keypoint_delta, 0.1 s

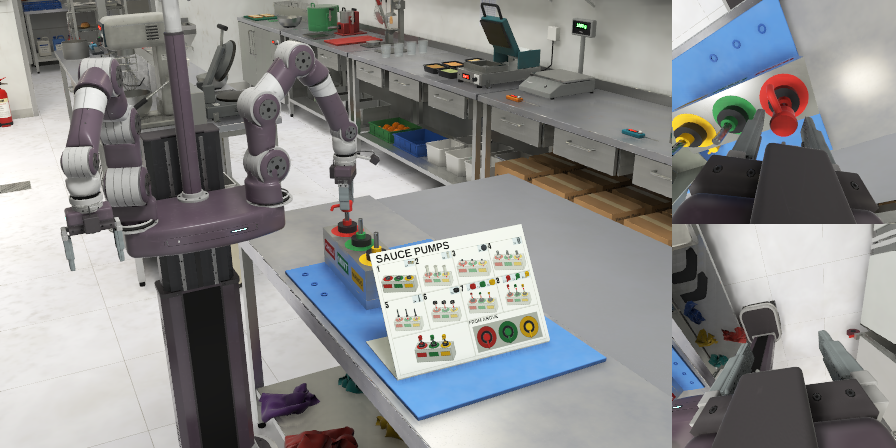R -558 677 1532, 0 100 0, -92 0 -40, 94. L -2 798 2157, 0 100 0, 21 0 98, 54. Base. Camera 1023, -2 37 93, 100 4 0

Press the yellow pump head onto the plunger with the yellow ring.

R499501500500499499500500499 L505476495500500500499500500 B500500500
